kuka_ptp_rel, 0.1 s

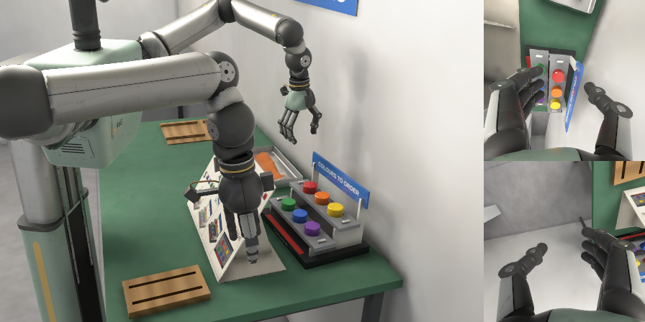R joints 139 61 -129 111 -81 19 27, 499 -368 1131, 13 4 -99, -31 95 0, 55, tips 0 -37 145, 23 35 147, 0 36 147, -23 35 146. L joints 124 38 -122 97 -76 17 -1, 581 271 1098, 10 6 -99, 82 55 12, 65, tips 0 42 145, 23 -41 147, 0 -40 147, -23 -41 147. Torso joints 786. Base. Camera 584 -1048 1617, -13 89 -43, 99 15 1

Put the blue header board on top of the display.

R: PTP_REL {A1 -0.05, A2 0.03, A3 -0.02, A4 0.05, A5 0.06, A6 -0.07, A7 0.03}
R: GRIP(55.7)
L: PTP_REL {A1 2.36, A2 2.91, A3 -2.01, A4 3.82, A5 0.42, A6 -1.25, A7 0.58}
L: GRIP(65.8)
